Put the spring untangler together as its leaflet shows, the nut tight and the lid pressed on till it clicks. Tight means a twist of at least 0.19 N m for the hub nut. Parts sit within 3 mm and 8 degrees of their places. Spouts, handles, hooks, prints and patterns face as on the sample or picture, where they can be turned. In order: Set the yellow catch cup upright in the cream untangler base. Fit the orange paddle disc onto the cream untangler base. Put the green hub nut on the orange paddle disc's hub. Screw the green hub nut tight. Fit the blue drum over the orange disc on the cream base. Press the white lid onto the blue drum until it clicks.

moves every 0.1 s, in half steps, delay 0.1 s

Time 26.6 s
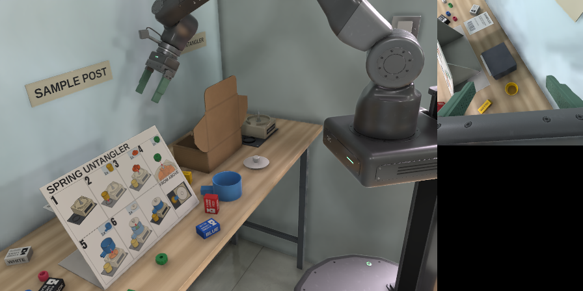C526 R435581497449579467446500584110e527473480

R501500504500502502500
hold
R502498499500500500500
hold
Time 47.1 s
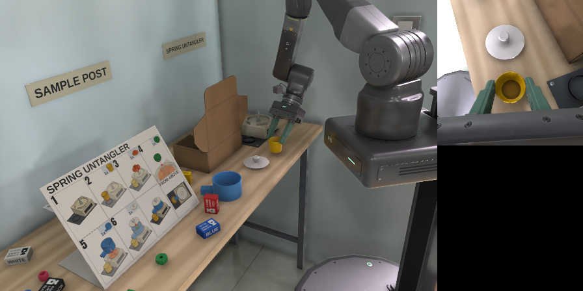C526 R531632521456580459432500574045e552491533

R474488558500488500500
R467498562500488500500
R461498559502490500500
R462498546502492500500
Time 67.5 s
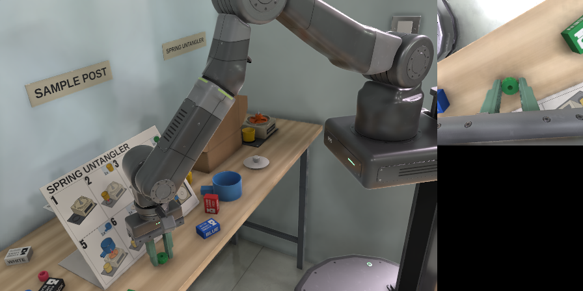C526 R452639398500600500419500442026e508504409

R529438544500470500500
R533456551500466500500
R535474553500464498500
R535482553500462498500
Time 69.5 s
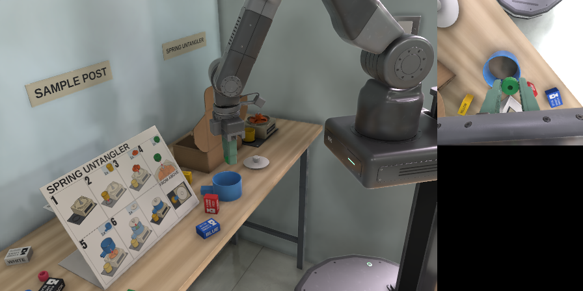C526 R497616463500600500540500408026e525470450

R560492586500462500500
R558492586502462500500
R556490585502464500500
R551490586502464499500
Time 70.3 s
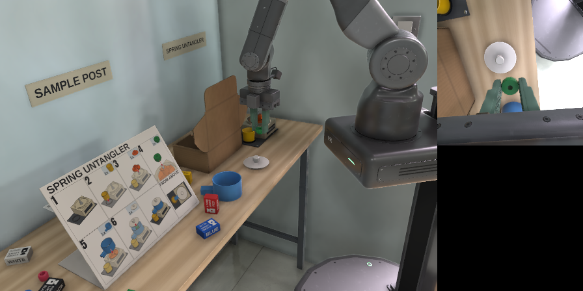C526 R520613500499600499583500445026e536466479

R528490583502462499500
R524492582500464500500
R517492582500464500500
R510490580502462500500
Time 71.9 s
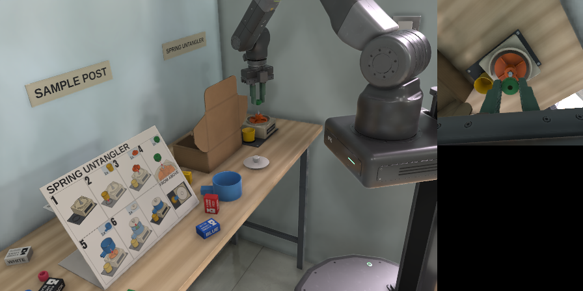C526 R523617563500600500589500546026e541482516

hold
hold
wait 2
R501500496
R501500494
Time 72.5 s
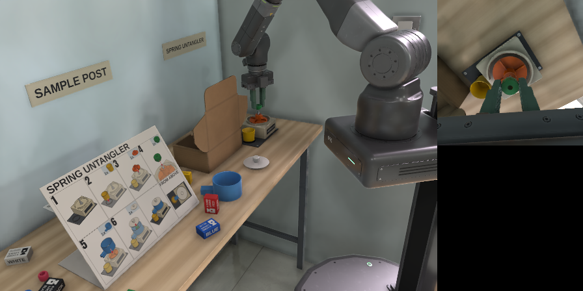C526 R523619563500600500588500547026e541482516

hold
hold
hold
R500504498
R500510498
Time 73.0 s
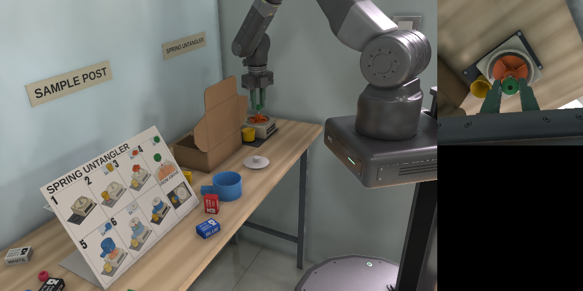C526 R523620562500600500589500547026e540482516

R502512499
R502512499500498500500
R502512499
R500512498
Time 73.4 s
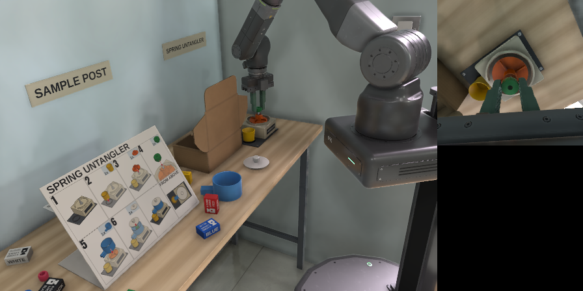C526 R523623562500600500588500547026e539484518

hold
hold
R503502497500544500500
R503502497500588500500
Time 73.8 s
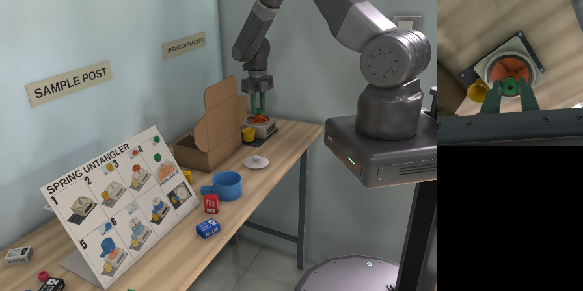C526 R523623563500600500590500543026e539485518

R503502497500602500500
R501502496500604500500
R501502496500604500500
R500502498500604502500
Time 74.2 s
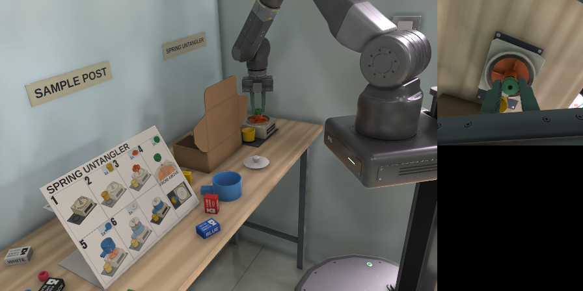C526 R523623563500600500595500469026e539485518

R500502498500604500500
R500502498500604500500
R500502498501604502500
R500502498502604500500
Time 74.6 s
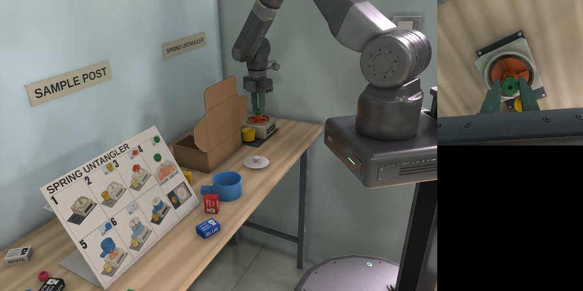C526 R523624562500600500546500411026e539485518

R500502498500604500500
R500502498500604500500
R500502500502604500500
R500502500502604500500
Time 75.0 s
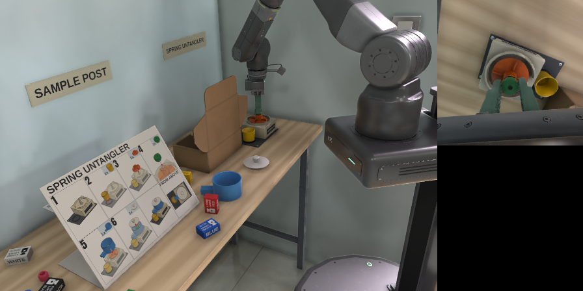C526 R523624562500600500470500405026e539485518

R500502500500604500500
R500502500500604500500
R500502500502604500500
R500502500502604500500
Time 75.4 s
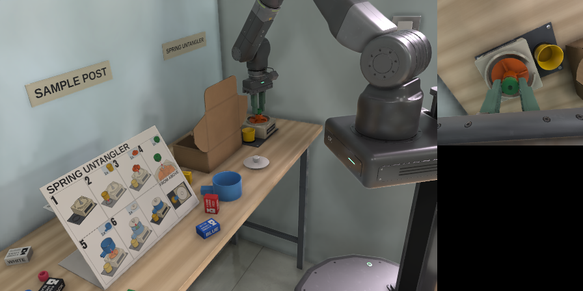C526 R523624562500600499411500454026e539485518

R502502500500604500500
R502502500500604500500
R502502500502606500500
R502502500500606500500
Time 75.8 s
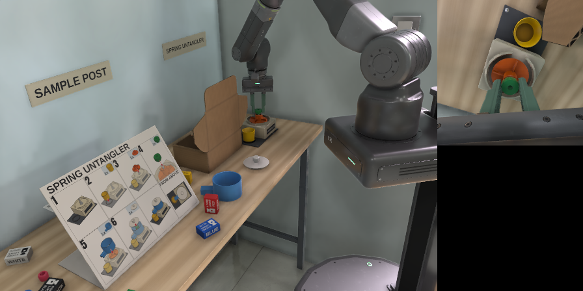C526 R523624562500600499405500530026e539485518

R502502500500604500500
R502502500502604500500
R502502499500604500500
R502502499500604500500
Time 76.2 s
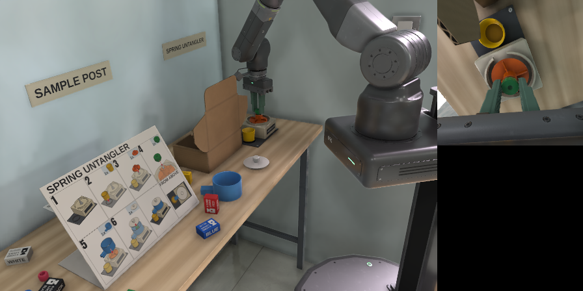C526 R523624562500600500454500589026e539485518

R502502499500604500500
R502502499500604500500
R502502499500604500500
R502502499500598500500
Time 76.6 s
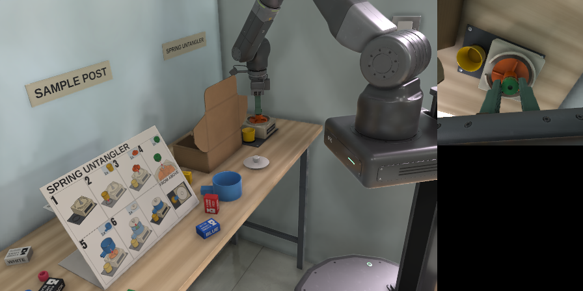C526 R523624562500600500530500595026e539485518

R502502499500562500500
hold
hold
hold
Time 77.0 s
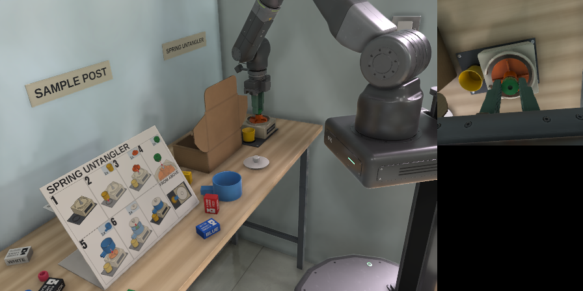C526 R523624563500600500562500578026e539485518

R500498498
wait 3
R502500499500500500510
R503502497500496500508
R503502497500488500500
R503502497500474500500
R503502497500440500500
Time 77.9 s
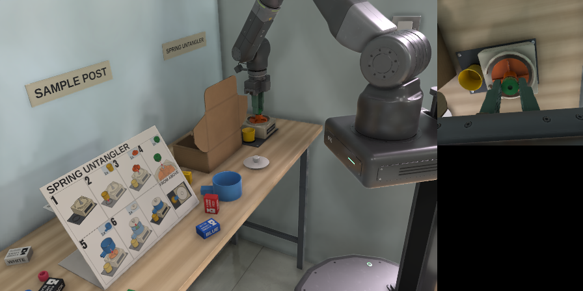C526 R523624562500600500557500582034e539485518

R502500499500408500500
R500498498500394500500
R500498498500392500500
R500498498500392500500
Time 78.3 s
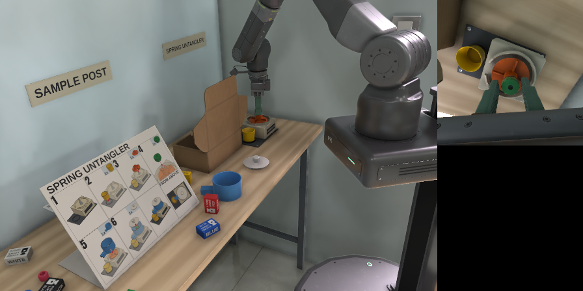C526 R523624562500600500491500600034e539485518

R502500500500392500500
R502500500500392500500
R500498498500392500500
R500498498502392500500
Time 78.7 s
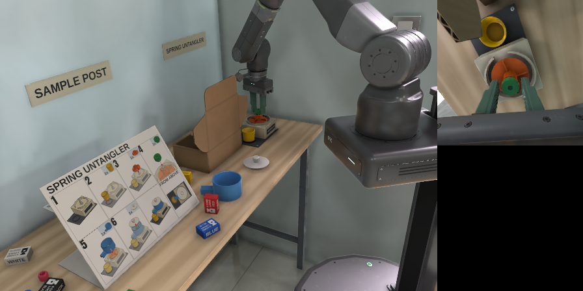C526 R523624562500600499421501561034e539485518

R500498498502392500500
R502498499500390500500
R502498499500390500500
R500500498500392500500
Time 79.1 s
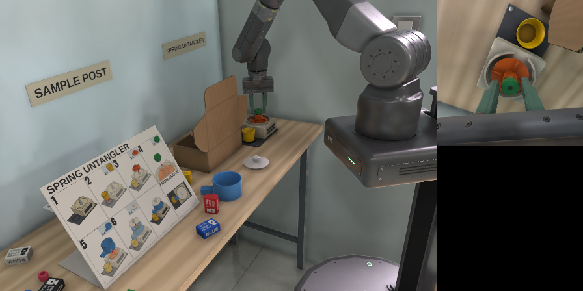C526 R523624562500600500401500483034e539485518

R500500498500392498500
R502498499500392498500
R502498499500392500500
R500498498500392500500
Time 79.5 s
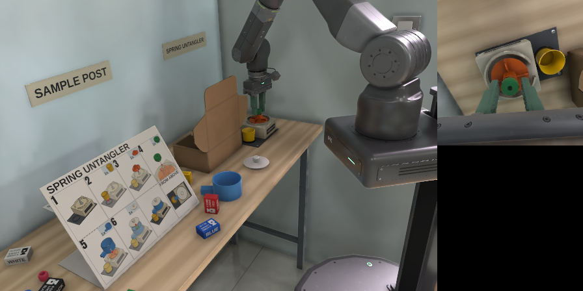C526 R523624562500600500446500416034e539485518

R500498498500392500500
R500498498500392500500
R502498499502392500500
R502500499502392500500
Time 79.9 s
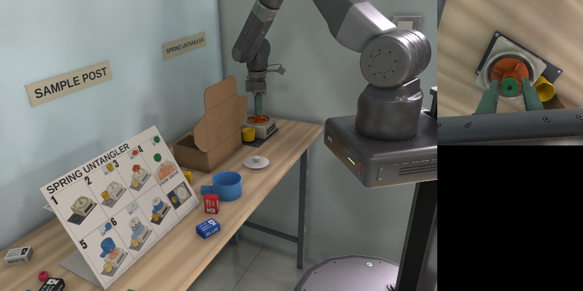C526 R523624562500600500525500403034e539485518

R500500498500392500500
R500498500500392500500
R500498498500392500500
R502498499500392500500
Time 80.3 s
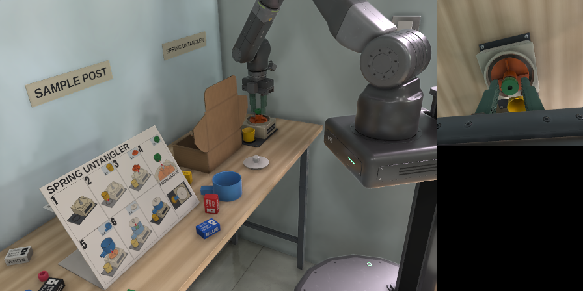C526 R523624562500600500588500452034e539485518

R502498499502392500500
R500498498502392500500
R500500498500398500500
R500500498500438500500
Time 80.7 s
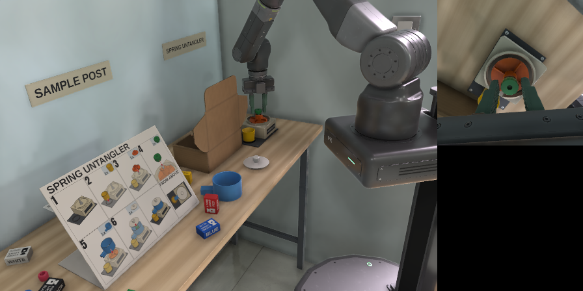C526 R523624562500600500595500532034e539485518

R502498499500480500500
hold
R500498498500500500500
R500500500500500500486
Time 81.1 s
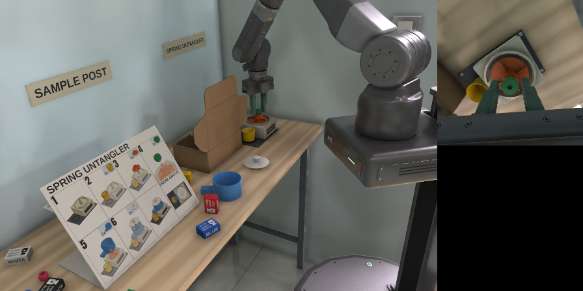C526 R523624562500600500587500548034e539485518

hold
R502498499500504500500
R500498498502514500500
R500498498502528500500
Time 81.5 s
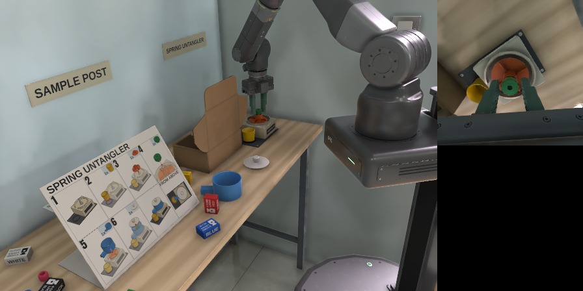C526 R523624562500600500590500544034e539485518

R500498498500560500500
R502498499500592500500
R502500499500604500500
R502500499500608500500
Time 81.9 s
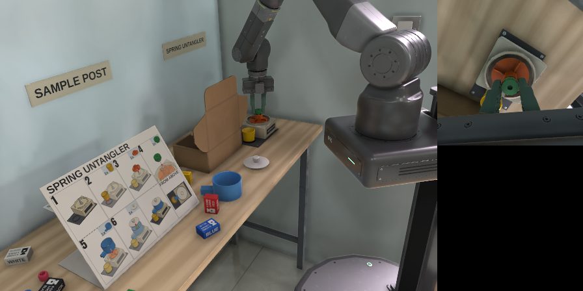C526 R523624562500600500599500485026e539485518

R502500499500608500500
R500500498500608502493
R500500498500608502500
R502500499500608500500
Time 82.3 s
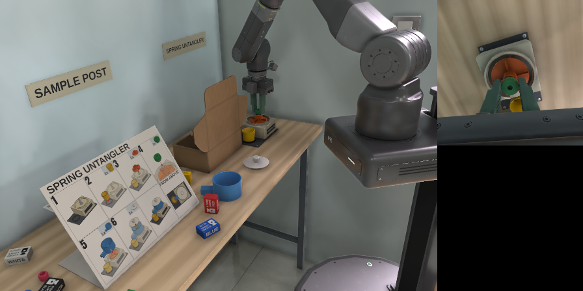C526 R523624562500600500556500417026e539485518

R502500499500610500504
R502500499500610500500
R502500499500608500500
R502500499500608500500
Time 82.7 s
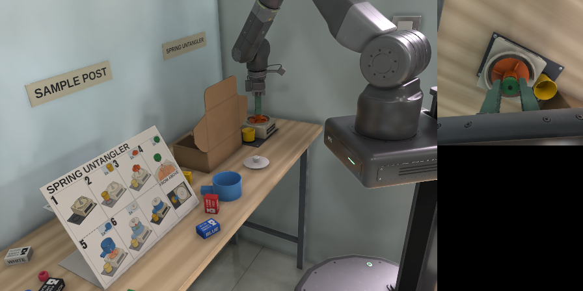C526 R523624562500600500477500403026e539485518

R500500498500608500500
R500500498500608502500
R502500499500608502500
R502500499500608500500
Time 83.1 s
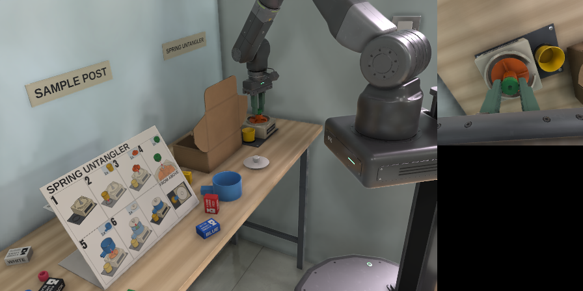C526 R523624562500600500413500451026e539485518

R502500499500610500500
R500500498500610500500
R500500498500608500500
R500500498500608500500
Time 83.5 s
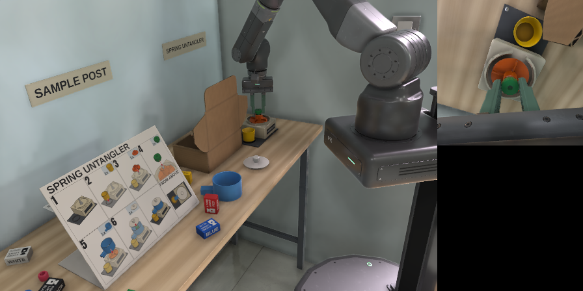C526 R523624562500600500405501531026e539486518

R502500499500608500500
R502500499502608500500
R502500499502608500500
R500500498500610502500
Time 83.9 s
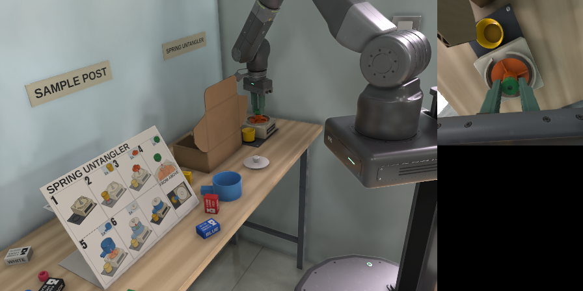C526 R523624562500600500458501591026e539485518

R500500498500610502500
R500500498500608500500
R502500499500608500500
R502500499500600500500
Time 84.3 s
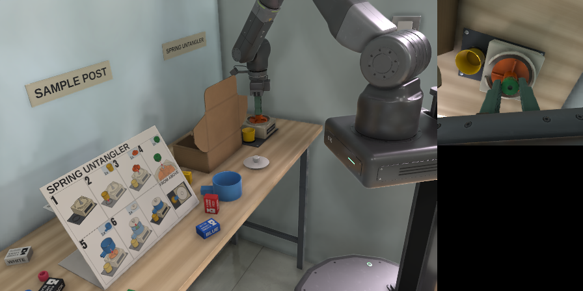C526 R523624562500600500539500592026e539485518

R502500499500562500500
R500500498500522500500
hold
hold
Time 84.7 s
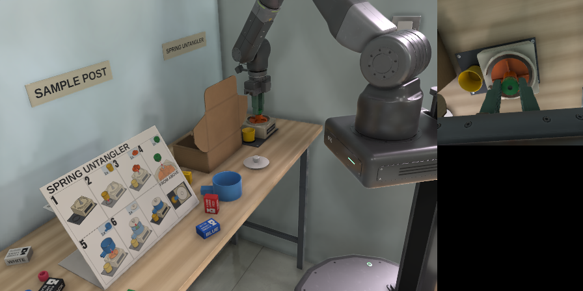C526 R523624562500600500563500578026e539485518

R502500499500498500510
R502500499500496500508
R502500499500488500500
R500500498500472500500
R500498498502440500500
